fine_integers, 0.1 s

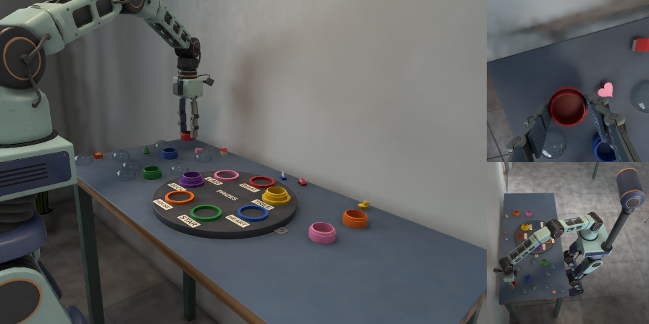R 633 282 69, 1 1 -100, -2 -100 -1, 53. Base. Camera -142 -792 412, 66 67 -33, 72 -69 4
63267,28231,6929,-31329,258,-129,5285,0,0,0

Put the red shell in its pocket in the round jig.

62363,23040,7728,-31362,270,-60,4323,-25,3,0
